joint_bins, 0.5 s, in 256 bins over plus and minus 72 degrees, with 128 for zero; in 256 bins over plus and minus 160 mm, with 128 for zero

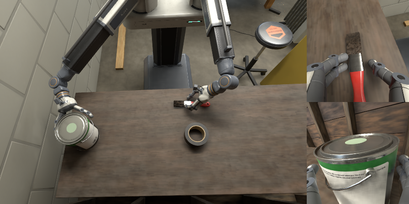R joints 44 71 246 89 -70 -12, 720 -501 111, 89 45 -13, 44 -89 -8, 126, tips 0 -87 138, 12 86 139, -12 85 140. L joints 4 76 129 37 -82 -27, 580 65 23, -1 -60 -80, -97 21 -15, 40, tips 0 29 146, 12 -28 146, -12 -29 147. Torso joints 648. Camera 975 -96 885, -42 -3 -91, 2 100 -5

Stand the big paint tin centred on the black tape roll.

128 128 129 128 128 128 255 128 138 134 128 119 134 128 119 134 128 128 128 128 128 128 82 128 128 128 128 128 128 128 128 128 128
